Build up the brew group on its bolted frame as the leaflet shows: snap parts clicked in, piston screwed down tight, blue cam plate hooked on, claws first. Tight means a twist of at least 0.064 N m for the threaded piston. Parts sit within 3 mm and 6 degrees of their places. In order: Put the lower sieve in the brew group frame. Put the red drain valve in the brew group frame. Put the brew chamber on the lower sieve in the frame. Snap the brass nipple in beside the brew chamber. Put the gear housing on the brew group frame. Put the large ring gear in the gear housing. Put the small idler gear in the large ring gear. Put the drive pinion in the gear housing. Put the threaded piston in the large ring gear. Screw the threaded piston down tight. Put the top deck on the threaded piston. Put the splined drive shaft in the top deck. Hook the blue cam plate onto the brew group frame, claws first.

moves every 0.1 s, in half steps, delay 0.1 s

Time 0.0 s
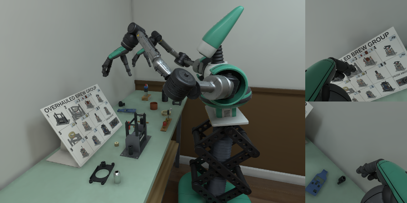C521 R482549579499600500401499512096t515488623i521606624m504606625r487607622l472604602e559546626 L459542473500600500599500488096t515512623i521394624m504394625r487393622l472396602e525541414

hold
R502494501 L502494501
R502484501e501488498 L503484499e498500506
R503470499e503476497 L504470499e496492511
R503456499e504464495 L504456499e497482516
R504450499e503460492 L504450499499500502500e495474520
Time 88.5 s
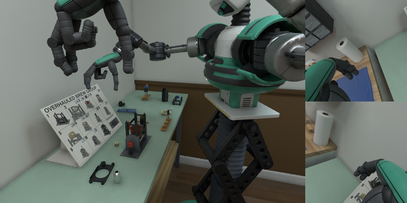C521 R455542420491595470403485479083t515498624i524596626m506596625r490540566l479539559e509521518 L480508324500600500600500491081t515501624i524406626m507405626r490460566l478461559e572508310

R539502613
R541502614e573490600
R540502616e585486597
R540500616501502498500e595480592
R541502614
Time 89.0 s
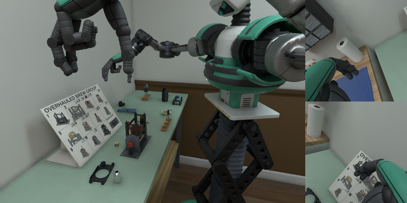C521 R464542448491595471403485479083t515498624i524596626m506596625r490540566l479539559e526521544 L480508323500600500600500491081t515501624i524406626m507405626r490460566l478461559e572508310

R541500614
R539502613
R539500613
R539502613
R538500615500502500500
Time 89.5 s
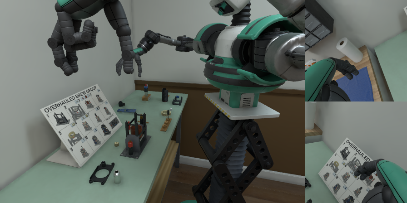C521 R474542476491595471403485480083t515498624i524596626m506596625r490540566l479539559e554513562 L480508323500600500600500491081t515501624i524406626m507405626r490460566l478461559e572508310

R538502615e628454511
R541504614503502499500
R544510611503504499500
R547518608503506499500
R551532603503506497500
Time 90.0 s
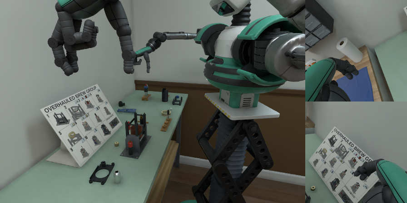C521 R484543505490596472403485482083t515498624i524596626m506596625r490540566l479539559e586501565 L480508323500600500600500491081t515501624i524406626m507405626r490460566l478461559e572508310

R553540597505508498500
R555550591506510496500
R558556588506510496500
R559558586508510496500
R560558584508512496500
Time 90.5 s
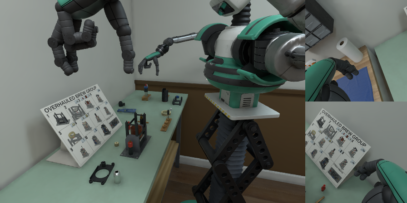C521 R497554529490597476401487489083t515498624i524596626m506596625r490540566l479539559e607496558 L480508323500600500600500491081t515501624i524406626m507405626r490460566l478461559e572508310

R560558584508512496500e550510473
R557558586508512496500
R557558586508512496500
R560558584508512496500
R560558584508512496500
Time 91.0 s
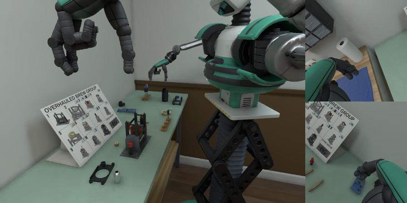C521 R511568551490598483401490498083t515498624i524596626m506596625r490540566l479539559e619499551 L480508323500600500600500491081t515501624i524406626m507405626r490460566l478461559e572508310

R559558586505512498500
R559558586505512498500
R560558584508512496500
R560558584508512496500
R557558586508512496500
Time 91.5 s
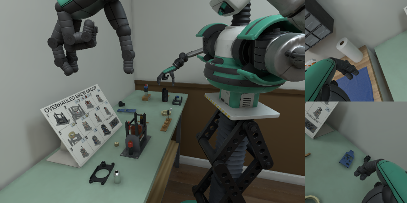C521 R524582571491599488401491507083t515498624i524596626m506596625r490540566l479539559e625506548 L480508323500600500600500491081t515501624i524406626m507405626r490460566l478461559e572508310

R557558586508512496500
R558558584508512496500e497534503
R560558584508512496500
R559558586508512496500
R558558584508512496500
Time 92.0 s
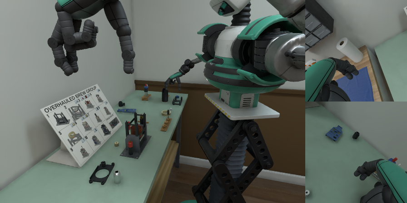C521 R540598595493600495402494518083t515498624i524596626m506596625r490540566l479539559e626516547 L480508323500600500600500491081t515501624i524406626m507405626r490460566l478461559e572508310

R555560580508510496500
R548564570507510498500
R538568556507508498500
R522552533
hold
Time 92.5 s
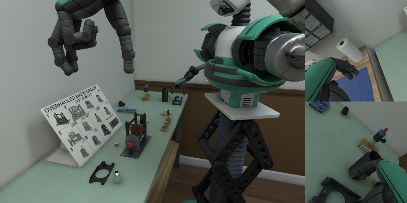C521 R553614613494600500404494526083t515498624i524596626m506596625r490540566l479539559e621530548 L480508324500600500600500491081t515501624i524406626m507405626r490460566l478461559e572508310

R501502503
hold
hold
hold
R492510493
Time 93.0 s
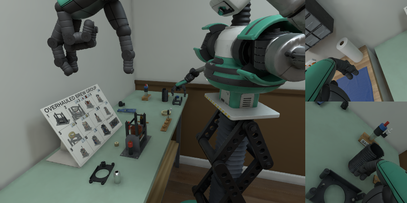C521 R554617615495600501404495526083t515498624i524596626m506596625r490540566l479539559e619533548 L480508323500600500600500491081t515501624i524406626m507405626r490460566l478461559e572508310

R484522486
R484530486
R493530491
R497530497
R500530500500498500500
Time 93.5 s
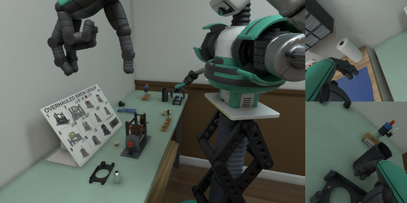C521 R551623613495600501404495526083t515498624i524596626m506596625r490540566l479539559e618535548 L480508323500600500600500491081t515501624i524406626m507405626r490460566l478461559e572508310

R500530500
R500528500
R500518500
hold
hold
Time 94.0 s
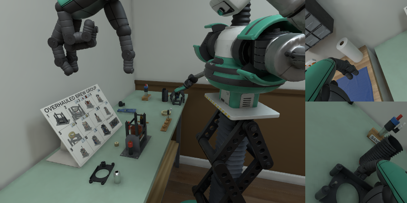C521 R551630613495600501403495526083t515498624i524596626m506596625r490540566l479539559e615541547 L480508324500600500600500491081t515501624i524406626m507405626r490460566l478461559e572508310

Rt500503500i500498500m500497500
Rt500506500i500496500m500495500
Ri500496500m500495500
Rt500505500i500496500m500495500
Rt500505500i500496500m500495500
Rt500505500i500496500m500495500
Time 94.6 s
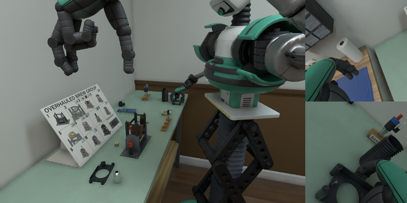C521 R551630613495600501403495526073t515503624i524592625m506591625r490540566l479539559e615541547 L480508324500600500600500491081t515501624i524406626m507405626r490460566l478461559e572508310

Rt500505500i500496500m500495500
Rt501500500i500495500m501500500
Ri501500500m500501500
Rt500507500i500498500m500497500
Rt500516499i499495500m500493499r500500497l500500498
Rt500511500i499496500m500494499
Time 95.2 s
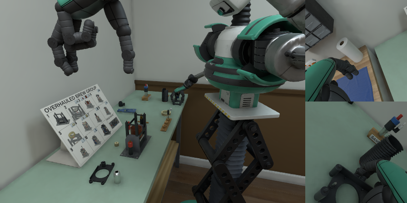C521 R551629613495600501403495526066t515506624i524588625m506588625r490540566l479539559e615541547 L480508323500600500600500491081t515501624i524406626m507405626r490460566l478461559e572508310

Ri500496500r500500497l501500497
Rt501508500i500494500m500494500r500500497
Rt501509500m500493500l501501498
Rt501511499i500494500r500501498l500501498
Rt501513499i499493500m500493499r500501498
hold
R496490494t501515499i499492500m500492499r500501498l500501498
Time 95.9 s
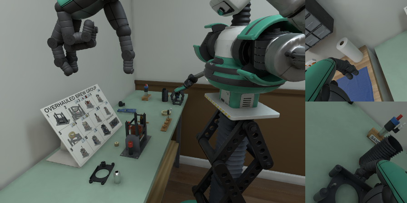C521 R551629613495600501403495526058t515512624i524585625m507585625r490541560l479540555e615540547 L480508323500600500600500491081t515501624i524406626m507405626r490460566l478461559e572508310

R484466486498498499500t501516498m500491499r500501498e514464507
R463446472498496499500t502519497i500491499m500491498l500501498e516442514
R442442454497494497500
R427446441497492497500t502521497m499490499r500501498l500501498
R421452434497490497500
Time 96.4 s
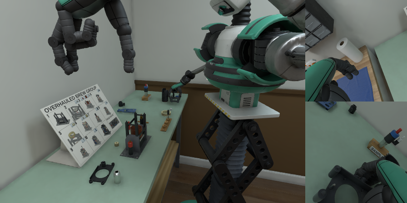C521 R543619606497600500403497523057t515511625i524583625m507584625r490542558l478541552e617530550 L480508324500600500600500491081t515501624i524406626m507405626r490460566l478461559e572508310

R419452434498490495500
R417452433496490494500
R417452433495490496500
R419452434495490496500
R418450431495490496500
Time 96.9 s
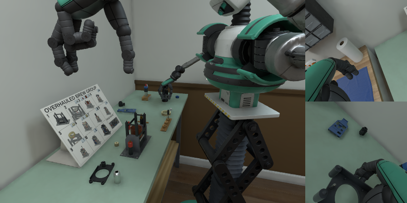C521 R523607589500600497401501515057t515511625i524584625m506584625r490543556l478542551e610514558 L480508324500600500600500491081t515501624i524406626m507405626r490460566l478461559e572508310

R418450431495490496500
R417450433497490497500
R419452434498490495500
R417452433495490496500
R417450433495490496500e453510513
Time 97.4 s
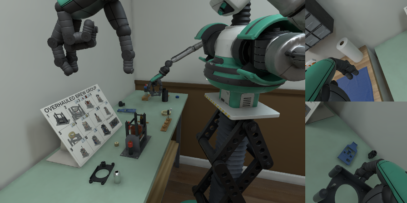C521 R503595572505600495400505506057t515511625i524584625m506584625r490543556l478542551e598504562 L480508323500600500600500491081t515501624i524406626m507405626r490460566l478461559e572508310

R417450433497490497500
R419450434497490497500
R419452434497490497500
R417452433497492497500
R419454427498492495500
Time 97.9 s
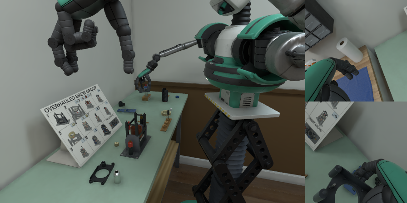C521 R483583555509599492400509497057t515511625i524584625m506584625r490543556l478542551e584506565 L480508324500600500600500491081t515501624i524406626m507405626r490460566l478461559e572507310

R423460422497492497500
R432470415499494497500
R444482406
R460492395499504502500
R481500390501508504500
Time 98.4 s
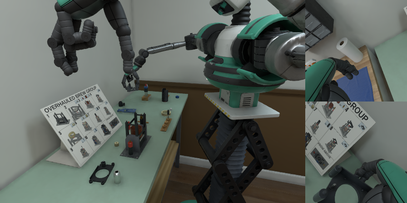C521 R466576534512599491401511493057t515511625i524584625m506584625r490543556l478542551e566510565 L480508324500600500600500491081t515501624i524406626m507405626r490460566l478461559e572507310

R500504386504512506500
R512506386504514506500
R519508386504518506500i498491500m500491498r499501499
R520510386504518506500
R521510385504518506500
